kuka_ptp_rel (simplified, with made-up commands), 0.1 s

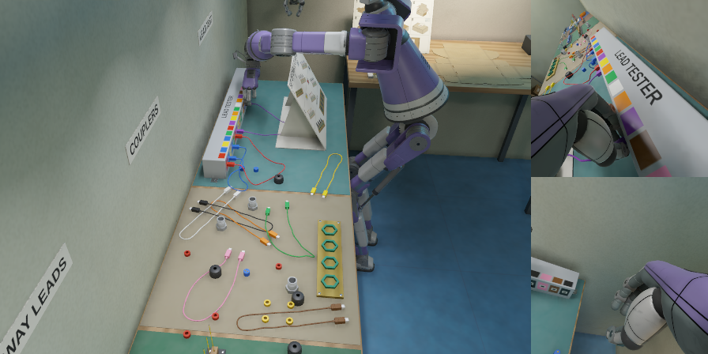R joints 148 69 -95 131 79 -89 70, 439 -240 334, 1 0 -100, 99 -17 1, 23, tips 15 28 124, 24 65 125, 6 66 125, -10 40 66. L joints 114 5 -116 61 86 -100 157, 549 97 56, 0 0 -100, 17 -99 0, 7, tips 13 -36 124, 22 -58 125, 6 -58 125, -11 -43 56. Torso joints 426. Base. Camera -2 1736 966, 22 -76 -60, -96 -28 -1

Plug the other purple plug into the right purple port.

R: GRIP(23.1)
L: PTP_REL {A1 0.00, A2 0.12, A3 0.00, A4 0.29, A5 -0.01, A6 0.02, A7 0.19}
L: GRIP(0.0)
L: SET_thumb({thumb_x -0.5, thumb_y 3.3, thumb_z 1.9})
L: SET_index({index_x 0.3, index_y -1.2, index_z 0.6})
L: SET_middle({middle_x 0.3, middle_y -1.6, middle_z 0.6})
